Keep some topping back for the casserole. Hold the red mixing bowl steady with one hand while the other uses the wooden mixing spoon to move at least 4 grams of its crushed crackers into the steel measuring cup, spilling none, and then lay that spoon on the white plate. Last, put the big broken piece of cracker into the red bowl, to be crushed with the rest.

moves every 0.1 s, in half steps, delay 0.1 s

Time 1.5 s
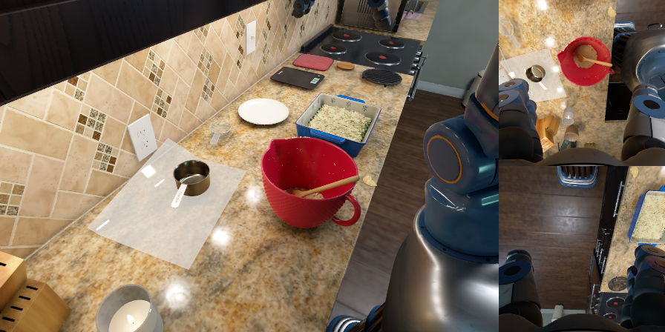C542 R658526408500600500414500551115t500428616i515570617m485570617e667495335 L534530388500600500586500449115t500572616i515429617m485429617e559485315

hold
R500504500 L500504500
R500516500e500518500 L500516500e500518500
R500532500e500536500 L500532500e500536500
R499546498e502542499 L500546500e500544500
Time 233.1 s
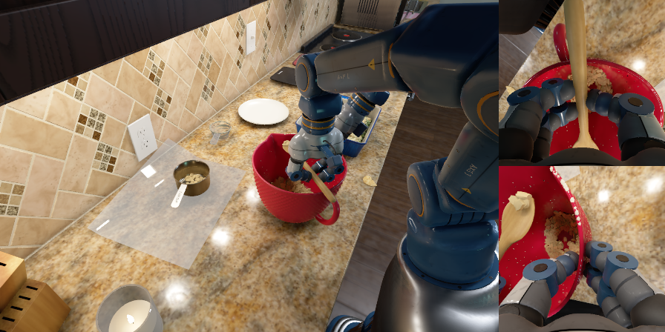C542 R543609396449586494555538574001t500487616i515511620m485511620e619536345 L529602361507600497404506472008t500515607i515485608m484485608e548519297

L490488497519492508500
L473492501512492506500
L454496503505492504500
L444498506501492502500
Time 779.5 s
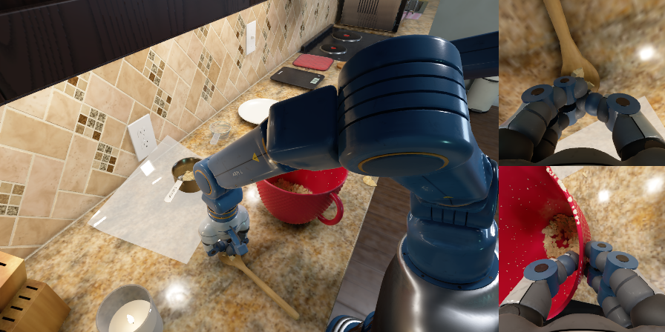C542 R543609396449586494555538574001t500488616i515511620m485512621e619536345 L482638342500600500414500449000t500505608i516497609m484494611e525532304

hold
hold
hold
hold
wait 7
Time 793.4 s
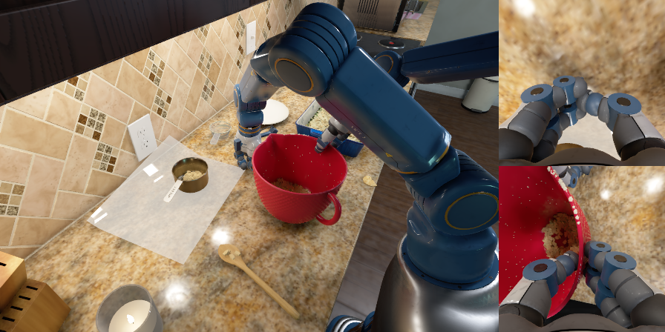C542 R543609396449586494555538574001t500487616i515511620m485511621e619536345 L496638411500600499552499414000t500505607i517496609m484495610e517536354

hold
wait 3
Lt500503500i498498501m501499500
hold
Lt500498499i498501499m501503498
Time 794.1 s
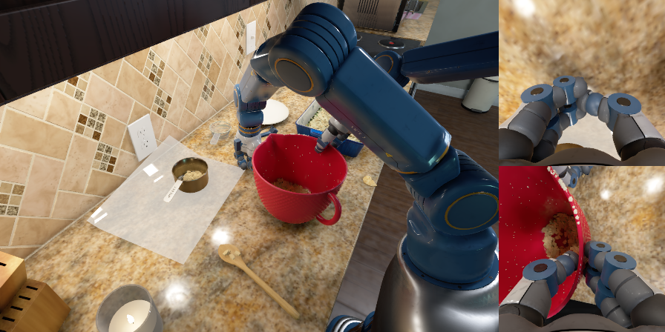C542 R543609396449586494555538574001t500487616i515511620m485511621e619536345 L496638411500600499552499414000t500506607i517496609m484495610e517536354

Li499502499
hold
Lt500497498
hold
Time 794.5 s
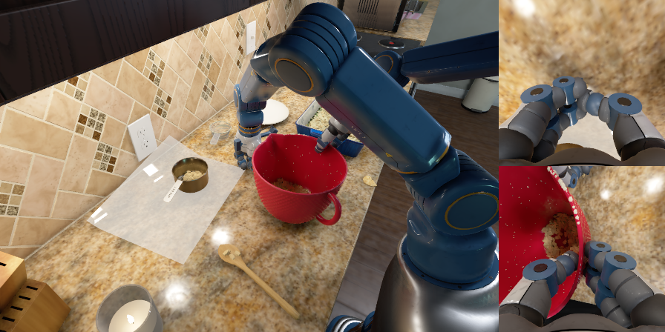C542 R543609396449586494555538574001t500487616i515511620m485511621e619536345 L496638411500600499552499414000t500506608i516496610m484495610e517536354

hold
hold
hold
hold
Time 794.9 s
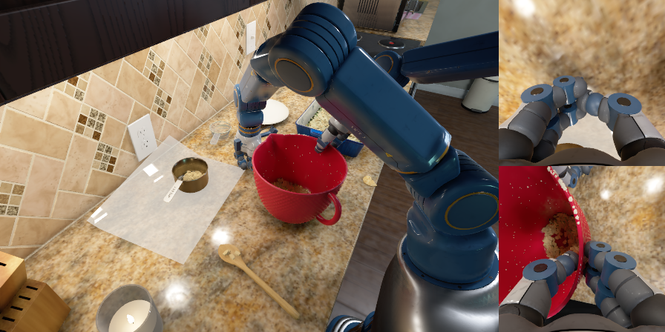C542 R543609396449586494555538574001t500487616i515511620m485511621e619536345 L496638411500600499552499414000t500506607i517496610m484495610e517536354

L491498507
L483496514
L483498514
L485498514
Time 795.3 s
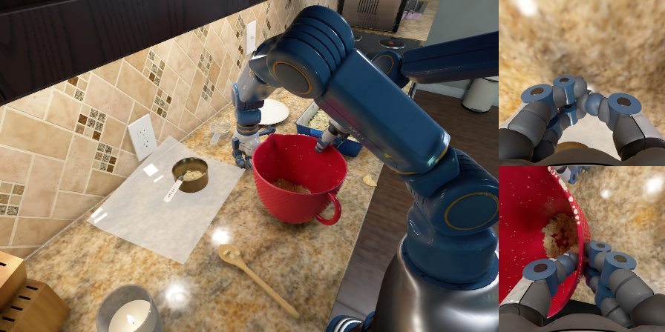C542 R543609396449586494555538574001t500487616i515511620m485511621e619536345 L494638413500600499552499414000t500505607i517496610m484495610e516538355

Lt500503501i498498501m501499501
L498498501
Lt500498499i498501499m501503498
Rt500506497i500497498m499497498 Lt500496498i499503498
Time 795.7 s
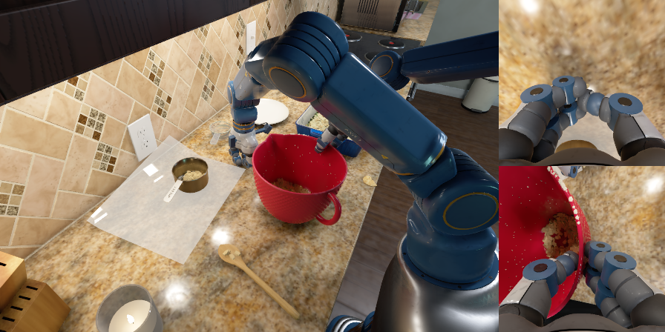C542 R543609396449586494555538574001t500487616i515511620m485511621e619536345 L492637415500600499552499414000t500507608i516495610m484495611e515539356

L500500500i499503498
hold
Lt500502501i499499501m501499501
Lm501499500
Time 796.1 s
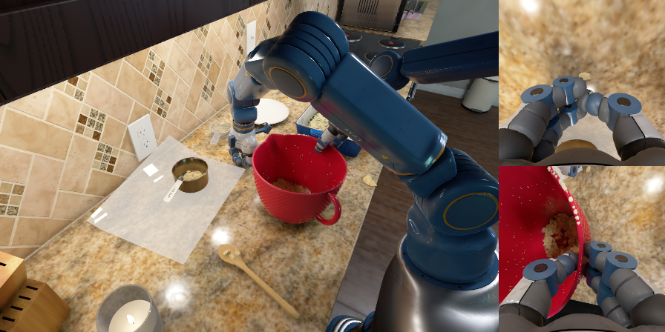C542 R543609396449586494555538574001t500487616i515511620m484511620e619536345 L492637415500600499552499414000t500506607i516496610m484495610e515539355

Lt500502500
Li499499500
hold
hold
Li499500500
Lt500499500
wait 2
Lt500501500
hold
Lt500501500
Lt500499500
Lt500499500
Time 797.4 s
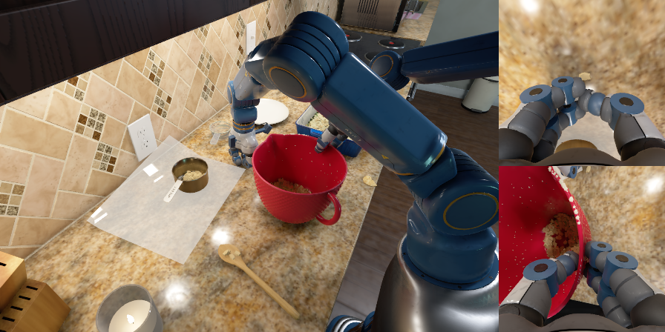C542 R543609396449586494555538574001t500487616i515511620m484511620e619536345 L492637415500600499552499414000t500507608i516494611m484494611e515539355

hold
hold
hold
Rm501497499
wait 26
L500500503500508500500t500501500
L499500506500518500500t500504500i499496500m501496500
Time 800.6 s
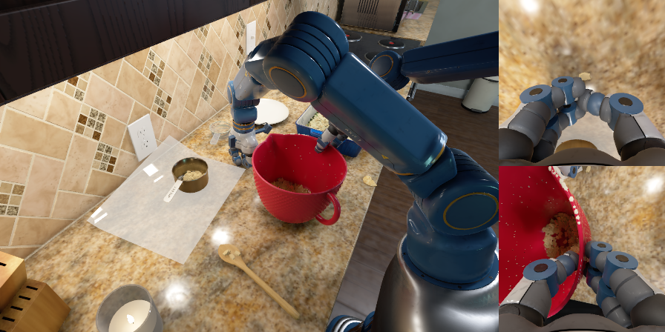C542 R543609396449586494555538574001t500487616i515511620m485511621e619536345 L492637415500600499552499414000t500507608i516494611m484494611e515539355

L498500507501528502500t500510501i499490501m501490501
L496498508501534502500t500511501i499488499m501488499
L497500510500536500500t500510500i500488501m500488501
L499500511500538500500i500493499m500493499
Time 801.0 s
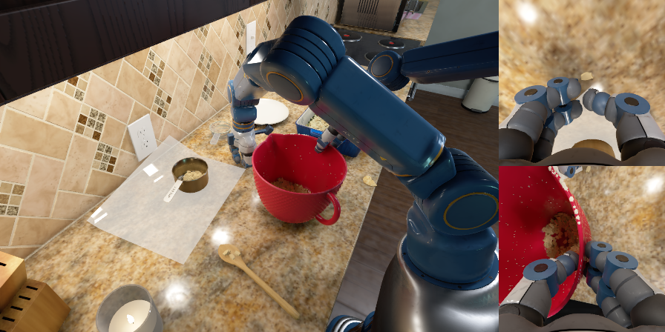C542 R543609396449586494555538574001t500487616i515511620m485511621e619536345 L492637416499600500534500406004t500514608i515488610m485488610e514541355

L497500512500538500500
L496500511500538500500
L497500510502538499500
L497498510500536500500
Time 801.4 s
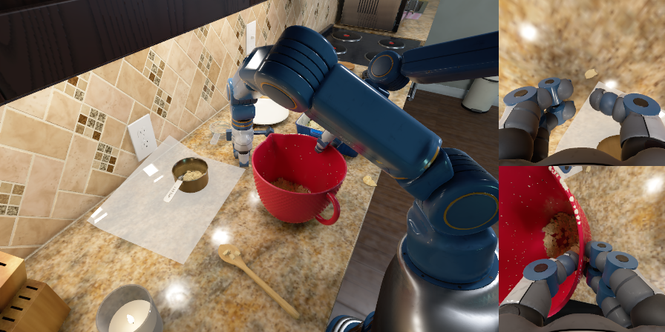C542 R543609396449586494555538574001t500487616i515511620m485511621e619536345 L491638419500600500506500400016t500520608i515482610m485481609e512544355

L501500507500536500500
L502502506500538500500
L502500503500538500500e499502498
L504500502500538500500
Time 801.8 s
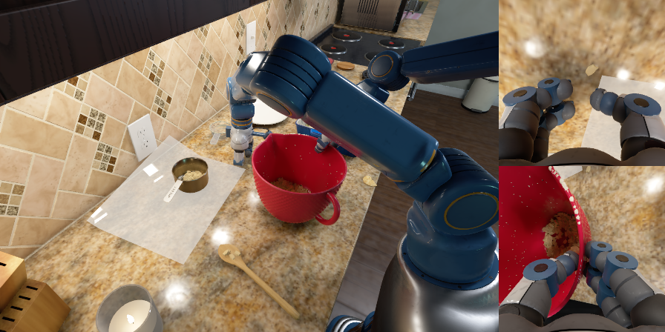C542 R543609396449586494555538574001t500487616i515511620m485511621e619536345 L491638420500600500477500403017t500520608i515481609m485481609e510547355

L506500501500538500500
L504502499500536500500
L504500499500536500500
L506500501500538500500
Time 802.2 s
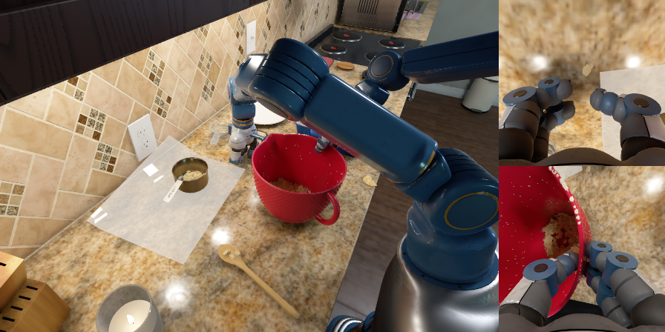C542 R543609396449586494555538574001t500487616i515511620m485511621e619536345 L492638421500600500450500413017t500520608i515481609m485481609e509548354

L506500501500538500500
L508502497500536500500
L509502493500536500500
Rm499497499 L511500491500534500500
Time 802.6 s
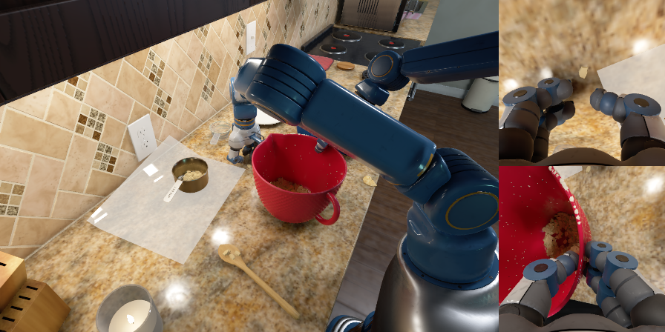C542 R543609396449586494555538574001t500487616i515511620m485511621e619536345 L493638420500600500428500431017t500520608i515481609m485481609e508549353

L511500491500526500500
L508500494500518500500
hold
L500500497500502500500
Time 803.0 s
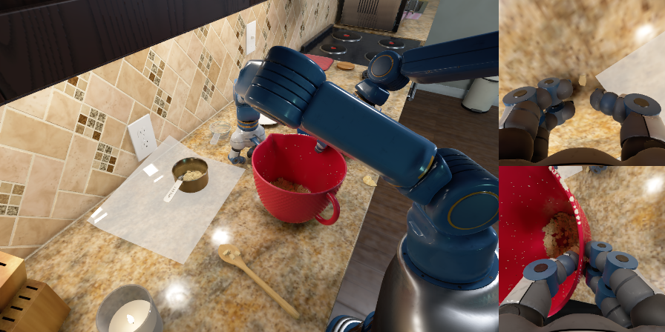C542 R543609396449586494555538574001t500487617i515511620m485511621e619536345 L495638419500600500415500448017t500520608i515481609m485481609e508549351

hold
L500498500
hold
hold
L502506499500502500500
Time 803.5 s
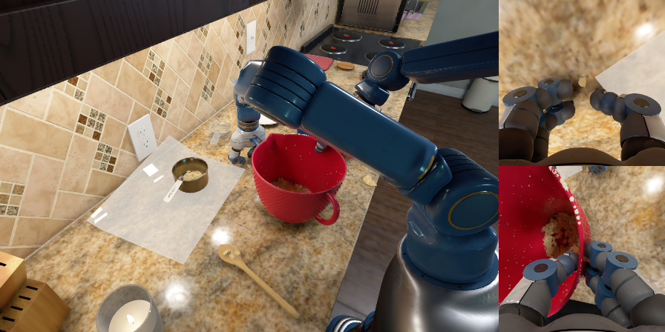C542 R543609396449586494555538574001t500487617i515511620m484511621e619536345 L495638418500600500414500448017t500520608i515481609m485481609e508549350

L504512495
L504512495500502500500
L500510497
L500508500
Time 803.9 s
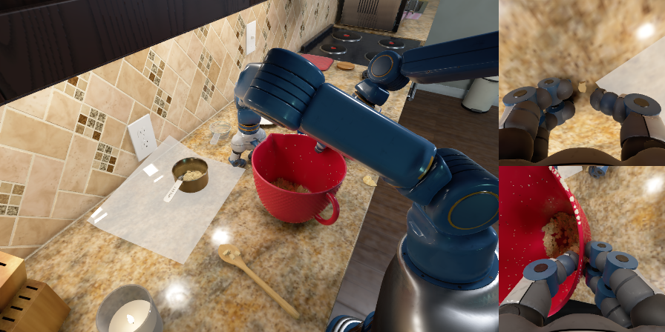C542 R543609396449586494555538574001t500487617i515511620m484511621e619536345 L496640418500600500414500450017t500520608i515481609m485481609e507549350

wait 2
Lt500498500i500503500m500503500
Lt500495500i500505500m500505500
Li500505500
Lt500495500i500506501m500506501
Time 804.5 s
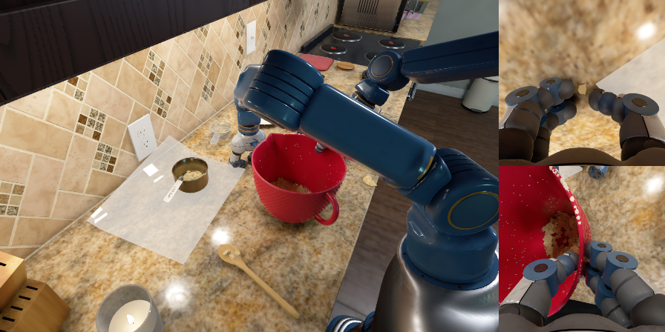C542 R543609396449586494555538574001t500487617i515511620m484511621e619536345 L496641418500600500414500450012t500518608i515484610m485484610e507550350

Lt500495500i500507502m500506502
Lt500495500i500507501m500507501
Lt500495500i500506500m500507500
Lt500495500i500505499
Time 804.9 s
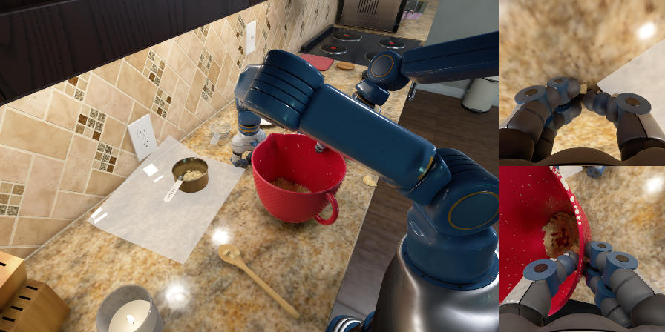C542 R543609396449586494555538574001t500487617i515511620m484511621e619536345 L496641418500600500414500450000t500512608i515490611m485490611e507550350

Lt500499499i500501500m500501500
Ri500497499m501497498 L500502500t500498498i500502499m500502499
Lt500498498i500502499m500502499
hold
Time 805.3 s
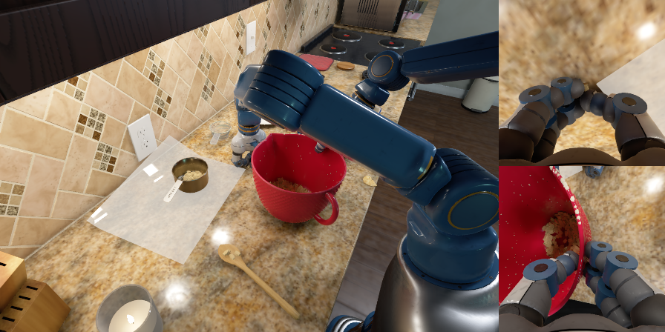C542 R543609396449586494555538574001t500487617i515511620m485511620e619536345 L496641418500600500414500450000t500509607i515493611m485493611e507550350

hold
hold
Lt500499500
Lm500501499
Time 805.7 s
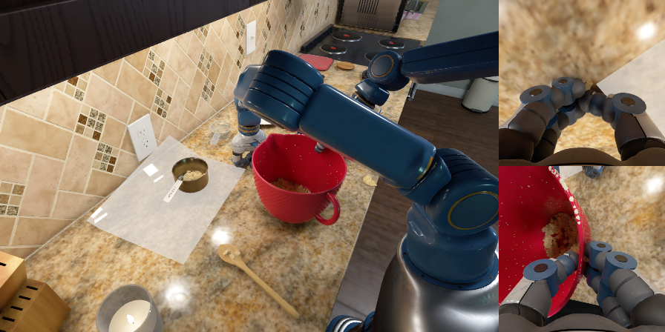C542 R543609396449586494555538574001t500487617i515511620m485511620e619536345 L496641418500600500414500450000t500508606i515494610m485494610e507550350

L500498500i500501499
L500496500t500498499
L500490500
L500486500
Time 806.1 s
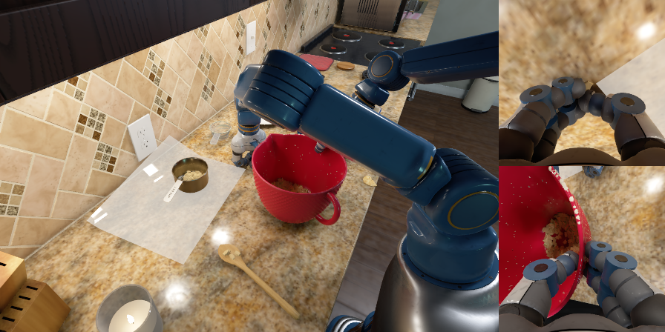C542 R543609396449586494555538574001t500487617i515511620m485511620e619536345 L496641418500600500414500450000t500508606i516495610m485494610e507550350

L502486499t500499500
hold
L500496500
Lm500502499
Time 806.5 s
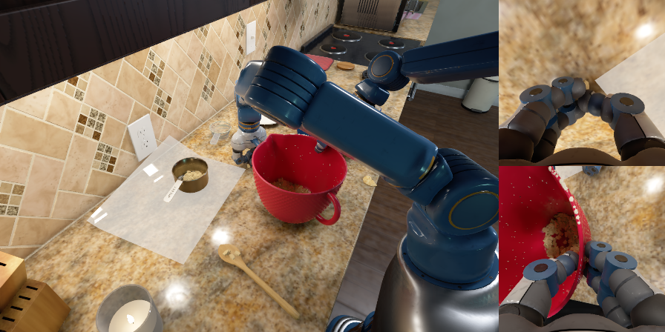C542 R543609396449586494555538574001t500487617i515511620m485511620e619536345 L496639418500600500414500450000t500507607i516495610m485494610e508548350

hold
hold
Li499501499
Lt500500501i499500500m500501500
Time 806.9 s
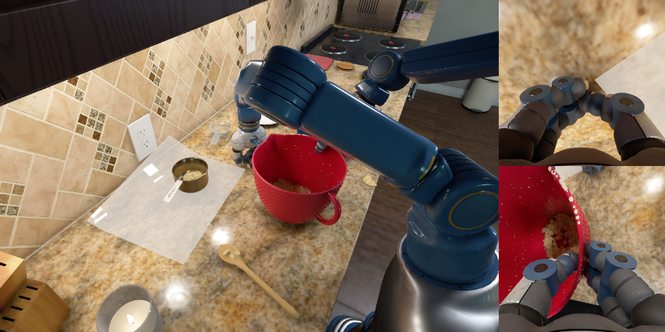C542 R543609396449586494555538574001t500487617i515511620m485511620e619536345 L496638418500600500414500450000t500507607i516495610m485494610e508548350

hold
Lt500499500i500501500m500502499
Lt500498498i500502499
Rm500497499
